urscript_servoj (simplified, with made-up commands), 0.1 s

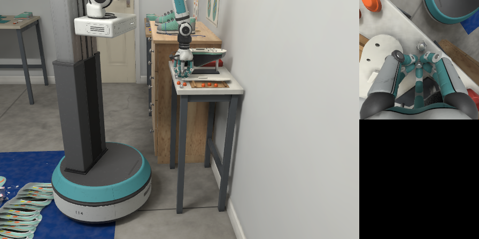R joints -20 44 120 1 15 -78, 464 150 833, 0 0 -100, -12 99 0, 20, tips 0 -18 145, 16 -6 145, 10 14 145, -11 15 145, -17 -6 145. Torso joints 772. Camera 830 -1531 1379, -20 88 -43, 97 23 3
servoj([-0.3404, 0.7728, 2.0934, 0.0129, 0.2664, -1.3586])
rq_move(223)
set_thumb([0.000, -0.018, 0.145])
set_index([0.016, -0.006, 0.145])
set_middle([0.010, 0.014, 0.145])
set_ring([-0.011, 0.015, 0.145])
set_little([-0.017, -0.006, 0.145])
set_torso([0.772])

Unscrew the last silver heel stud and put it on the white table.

servoj([-0.3405, 0.7748, 2.0924, 0.0128, 0.2662, -1.3587])
rq_move(213)
set_thumb([0.000, -0.021, 0.145])
set_index([0.018, -0.007, 0.145])
set_middle([0.012, 0.017, 0.146])
set_ring([-0.012, 0.016, 0.145])
set_little([-0.020, -0.007, 0.145])
